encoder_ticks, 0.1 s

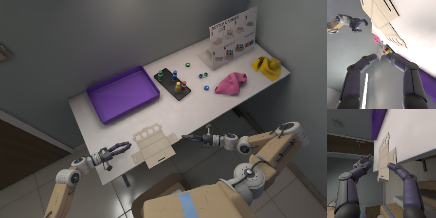R joints 64 89 -129 126 34 16 -140, 324 -272 58, 66 71 -23, -4 -27 -96, 37, tips 0 -31 146, 0 22 147. L joints 64 29 -75 72 -34 39 4, 456 11 78, -3 -97 -22, 65 15 -75, 22, tips 0 20 146, 0 -19 146. Torso joints 421. Base. Camera 164 1 963, 37 -27 -89, -55 -83 2
2776,3057,583,3481,2432,2234,451,37,0,-31,146,0,22,147,2773,2379,1200,2871,1659,2488,2095,22,0,20,146,0,-19,146,421,0,0,2048

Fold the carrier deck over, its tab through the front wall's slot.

2528,2842,630,3332,2694,2315,493,24,0,-19,146,0,19,147,2739,2344,1221,2792,1666,2547,2142,22,0,20,146,0,-19,146,421,0,0,2048
